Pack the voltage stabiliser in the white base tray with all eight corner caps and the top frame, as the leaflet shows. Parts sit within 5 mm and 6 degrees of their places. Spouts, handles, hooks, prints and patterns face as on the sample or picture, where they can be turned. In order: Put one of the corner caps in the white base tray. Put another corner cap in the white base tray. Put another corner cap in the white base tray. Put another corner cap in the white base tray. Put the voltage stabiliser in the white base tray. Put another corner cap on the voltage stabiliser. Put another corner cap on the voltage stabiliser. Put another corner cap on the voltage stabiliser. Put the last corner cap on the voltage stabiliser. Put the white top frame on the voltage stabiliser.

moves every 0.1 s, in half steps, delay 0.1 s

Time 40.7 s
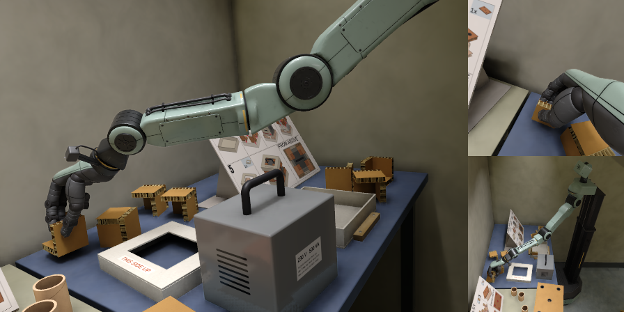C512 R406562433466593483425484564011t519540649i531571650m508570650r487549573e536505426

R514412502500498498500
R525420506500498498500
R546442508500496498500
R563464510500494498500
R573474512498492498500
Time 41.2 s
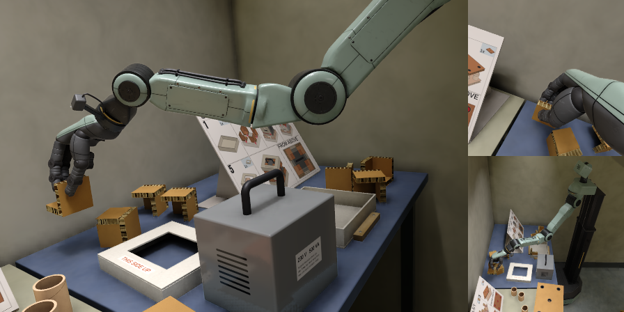C512 R414544435467593483423485562011t519540649i531571650m508570650r487550573e542512427

R582478514498492498500
R590480517500492498500
R596480516500492498500
R598478516498492498500
R598478516497490496500
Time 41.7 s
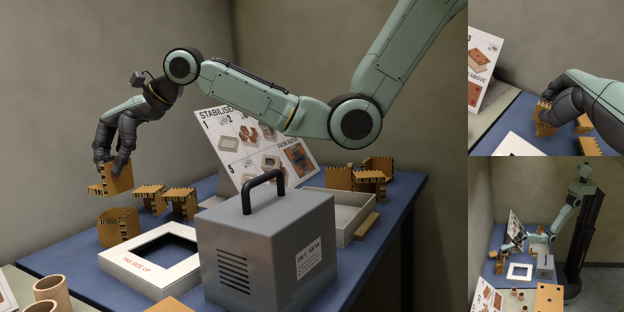C512 R441537439469593479419485556011t519540649i531571650m508570650r487550573e563528430

R598478518499490496500
R598478518499490496500
R600478517499492496500
R598478518499492496500
R598478518497490496500
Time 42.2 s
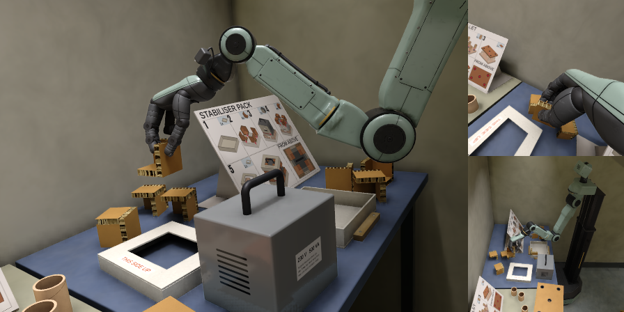C512 R469530443472593476414487549011t519540649i531571650m508570650r487550573e579536433

R598478518497490496500
R598480518499492496500
R596480518499492496500
R588480515499492496500
R569484512499492496500
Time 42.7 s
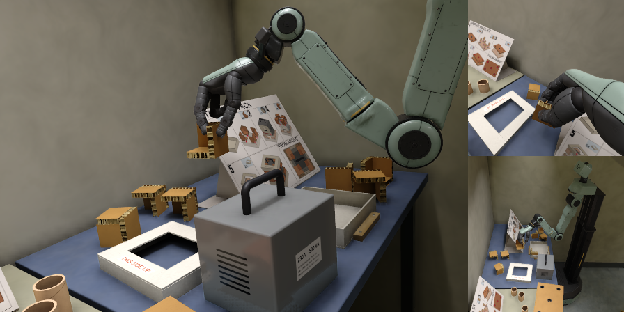C512 R494524447475593474411488543011t519540649i531571650m508570650r487550573e591539434

R548490508t501505499
R530494507
R517496505500498498500
R511498502
R506500501
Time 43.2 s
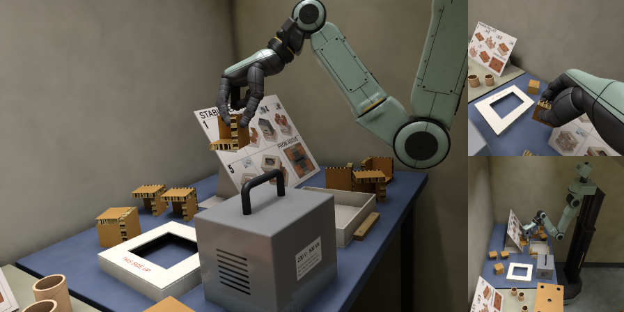C512 R504522449477593473409489540011t520541649i531571650m508570650r487550573e595540434

R502500502
hold
hold
hold
B500500496
B500500487
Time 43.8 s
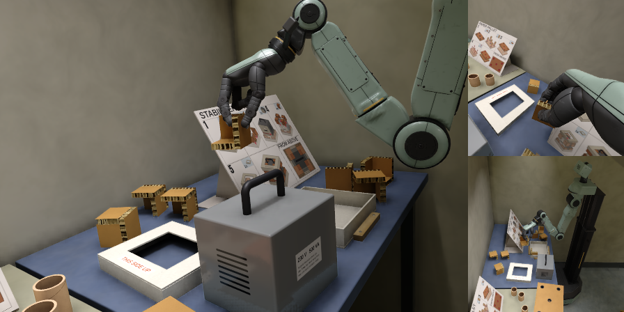C512 R505522449477593473409489540011t520541649i531571650m508570650r487550573e596540434

B500500475
B500500465
B500500457
R502500502 B500500450
B500500444
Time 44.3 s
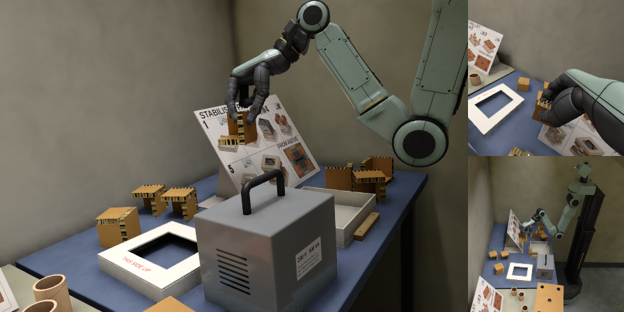C512 R510522465474593476414489551011t520541649i531571650m508570650r487550573e599540440

R500500502 B500500440
B500500439
B500500440
B500500442
B500500446
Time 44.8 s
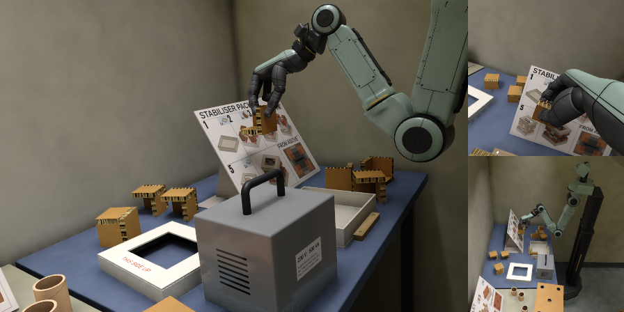C512 R523522490469593482427489567011t520541649i531571650m508570650r487550573e604540446

B500500453
B500500460
B500500469
R500500498 B500500479
B500500491
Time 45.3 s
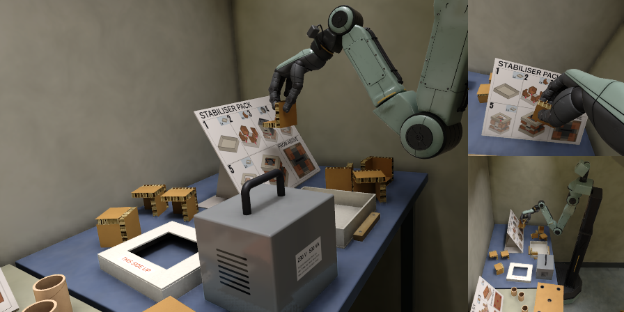C512 R537522507467593487440489579011t520541649i531571650m508570650r487550573e609540450

R498498498 B497500498
B490500501
B481500501
B472500501
B463500500
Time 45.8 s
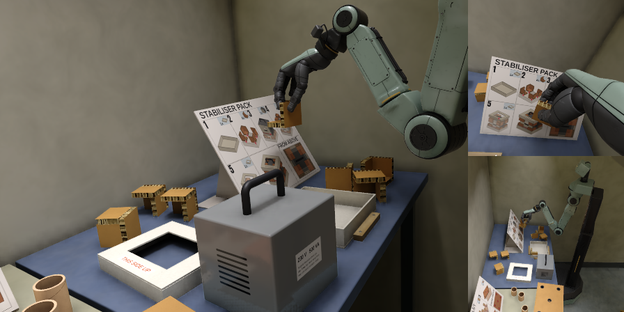C512 R541522504467593487441490580011t520541649i531571650m508570650r487550573e614540444

B456500500
B451500500
B447500500
B443500500
B441500500
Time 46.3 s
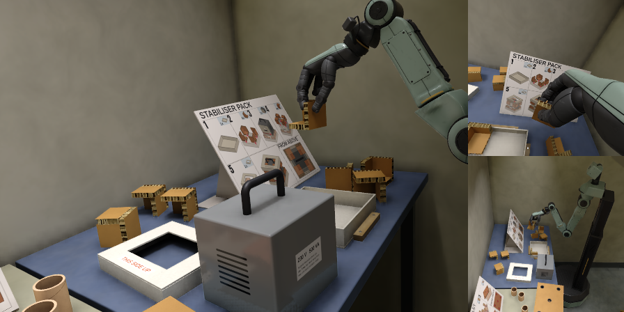C512 R554522484467593488441490580011t520541649i531571650m508570650r487550573e625540426

B441500501
B441500501
B444500500
B448500500
B454500500
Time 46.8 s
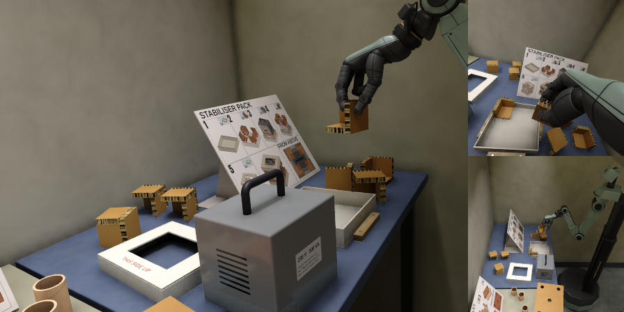C512 R573521453467593488441489580011t520541649i531571650m508570650r487550573e646540393

R498502502 B460500500
B468500500
B476500500
B485500500
B493500500
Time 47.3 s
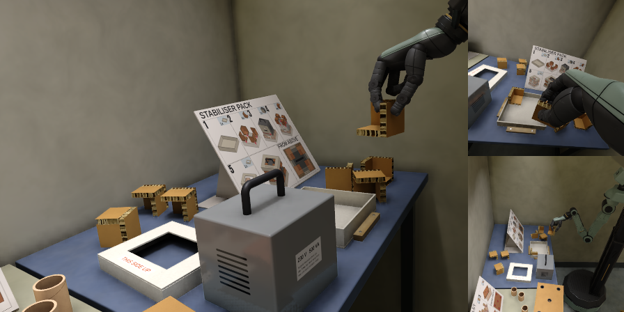C512 R583521438466593488441489580011t520541649i531571650m508570650r487550573e654540381

hold
hold
hold
hold
hold
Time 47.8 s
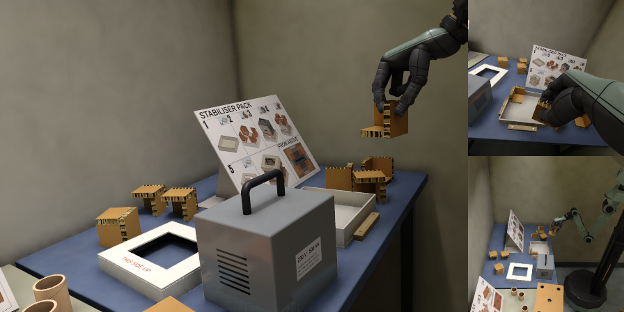C512 R583522437467593488441489580011t520541649i531571650m508570650r487550573e655540379

hold
hold
R497510505500498500500
R493520509500494500500
R485540519498490498500
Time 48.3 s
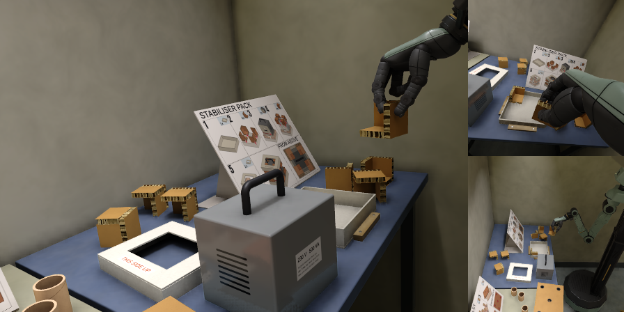C512 R583523438467593487440489580011t520541649i531571650m508570650r487550573e655540379

R474562529498484498500
R465576534498480498500
R463582535498480498500
R463580535498480498500
R467574532500482498500
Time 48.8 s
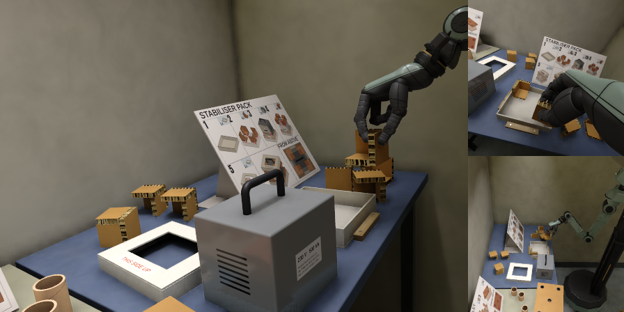C512 R575542446472594479427493568011t520541649i531571650m508570650r487550573e654540381

R474560525500486500500
R481544518500490500500
R491530510
R496518503502498500500
R500512500
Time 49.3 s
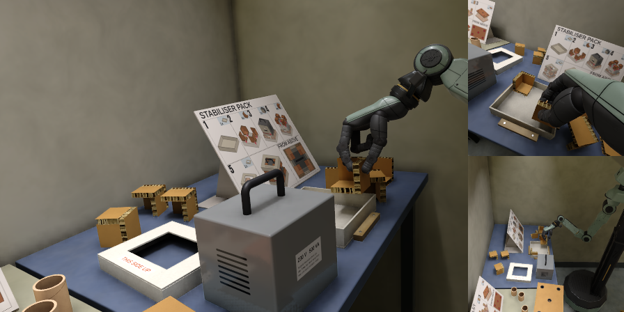C512 R570555451475594476420495560011t520541649i531571650m508570650r487550573e653539384

R500508500
hold
hold
hold
R502508498504502499500
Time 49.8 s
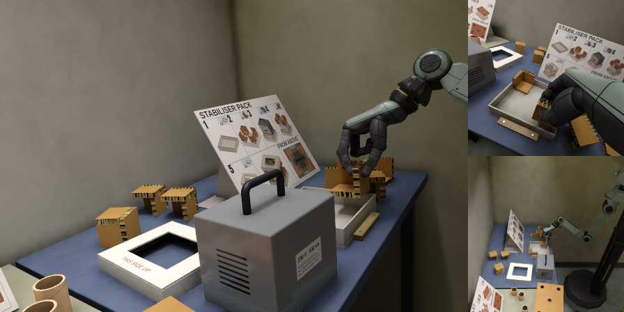C512 R570557451476594476420494560011t520541649i531571650m508570650r487550573e653539383

R501518496506502499500
R503534495506502499500
R506544499
R506542501502500500500
R506534501
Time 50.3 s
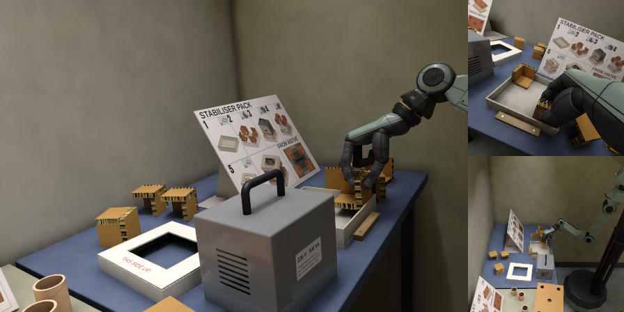C512 R571565450476595480421493561011t520541649i531571650m508570650r487550573e655540379

R508522501
R508514501
R506508501
hold
R500502500
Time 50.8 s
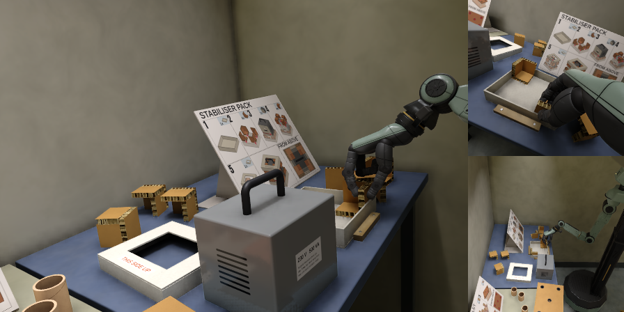C512 R572570451476595480421493560011t520541649i531571650m508570650r487550573e657541377

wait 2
R500500500
Rt500504499i500499500m500498499
Rt500501500m500499500
Rt500499500i500501500m500501500
R500498500
Rt500499500i500501500m500501500
Rt500499500i500502500m500501500
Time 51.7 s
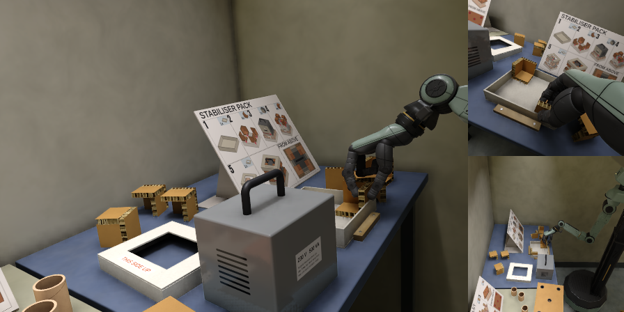C512 R572570451476595480421493560013t519539649i531572650m508571650r487550573e657541377

R500500500t500497500i500503500m500503500
Rt500494500i500507500m500507500r500500502
Rt500491500i500509500m500510500r500499504
Rt500490500i500511500m500511500r500499505
Rm500508500r500499504
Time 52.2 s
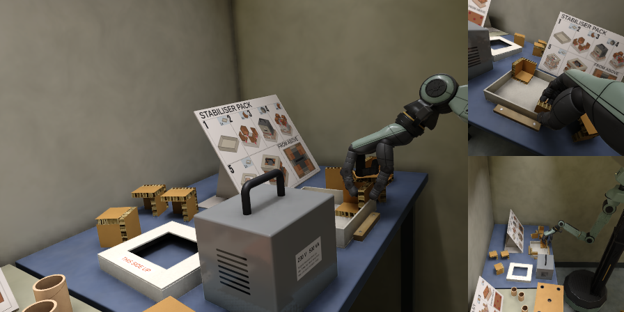C512 R572570451476595480421493560026t519533649i531579650m508578650r487549575e657541377

Rr500500503
hold
hold
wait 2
R500496500
R500484500
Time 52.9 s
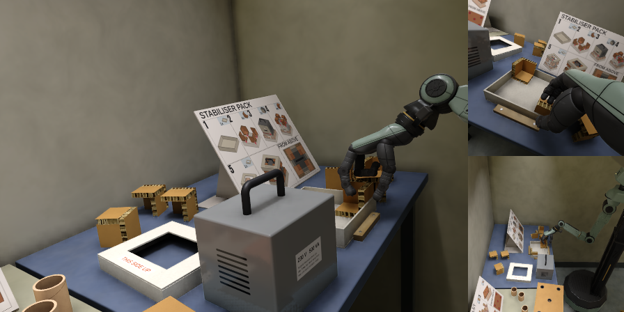C512 R572570451476595480421493560040t519526649i531586650m508586650r487549579e657541377

R501470504
R508454521502502498500
R517446542503502495500
R526460567507502493500
R531484584507504491500
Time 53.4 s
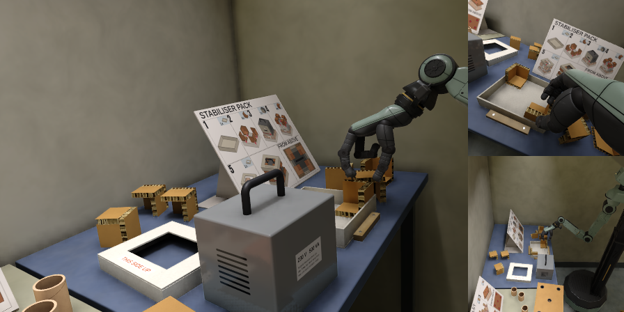C512 R576559460479596484421493561041t519526649i531586650m508586650r487549579e654539385

R534496592506504489500
R534500594508504488500
R534500594510504488500
R536500593510504488500
R536502593509504490500
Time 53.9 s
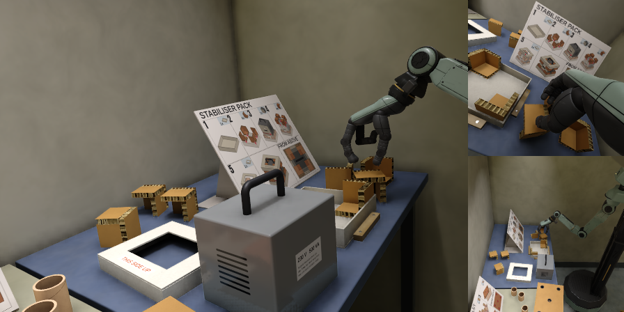C512 R586559486489599491423497564041t519526649i531586650m508586650r487549579e650533401

R534502592509504490500
R534500592510504488500
R531500584510504488500
R526500569507504493500
R519500550505502495500
